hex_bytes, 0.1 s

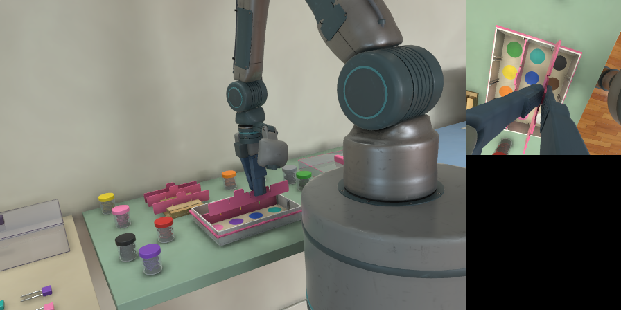R 28 394 1012, 4 100 1, 43 -1 -90, 2. Base. Camera 482, -3 28 96, 100 10 0

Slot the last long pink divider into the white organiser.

7F67FB84E800800800FFF800800800
